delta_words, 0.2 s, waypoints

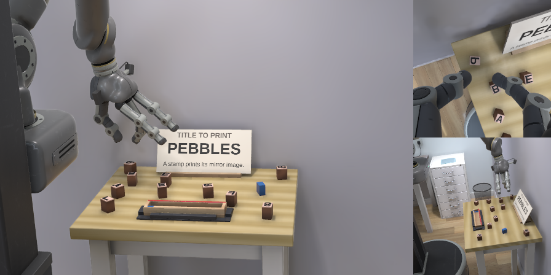R -217 474 1642, 17 96 22, 87 -5 -49, 32, tips 0 -29 176, 30 126 155, 0 26 178, -30 126 155. Camera 587, -1 29 96, 100 3 0

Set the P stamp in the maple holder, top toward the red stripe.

R left 5 down 8 away 6 tipnear 1 cw 1 open 1t500499501i500500500m500500500r500500500
